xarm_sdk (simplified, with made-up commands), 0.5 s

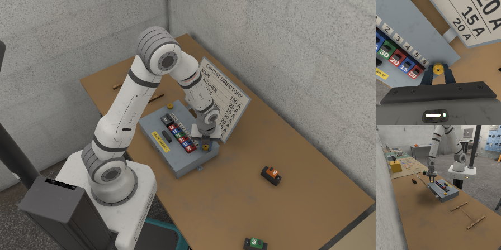R 348 -257 934, 0 0 -100, 20 -98 0, 25. Base. Camera -367 -421 2019, 58 19 -79, 29 -96 -2
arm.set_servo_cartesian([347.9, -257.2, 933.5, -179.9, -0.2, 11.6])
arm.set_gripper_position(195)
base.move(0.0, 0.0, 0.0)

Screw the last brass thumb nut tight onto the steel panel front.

arm.set_servo_cartesian([350.2, -257.0, 934.3, -179.9, 0.0, -58.3])
arm.set_gripper_position(150)
